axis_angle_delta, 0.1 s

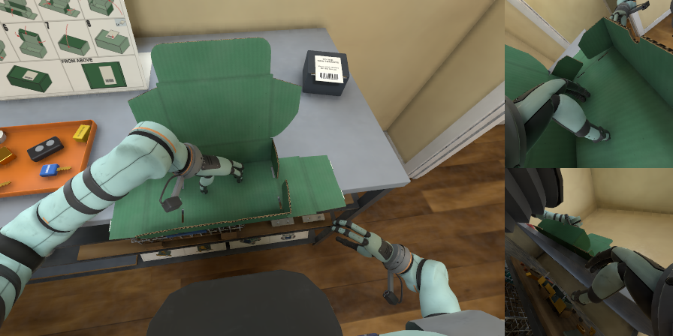R 260 -250 758, 55 67 -50, 32 38 87, 49, tips 13 9 105, 18 70 105, 3 71 105. L 391 16 834, 1 0 -100, -27 96 0, 69, tips 12 2 104, 17 -80 105, 3 -79 104. Base. Head -8 50. Camera 157 -12 1302, 50 -9 -86, -14 -99 2

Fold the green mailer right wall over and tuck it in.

right position: 0.4 -0.1 -0.7; rotation: -0.59 0.78 -0.22 0.2; gripper: 3.4; thumb: 0.1 1.6 -0.2; index: 0.0 -1.0 -0.1; middle: 0.0 -0.5 -0.1
left position: 0.0 0.1 -0.8; rotation: 0.05 0.99 -0.15 0.2; gripper: 6.8; thumb: 0.1 -0.1 0.0; index: 0.0 0.0 0.0; middle: 0.0 -0.1 0.2
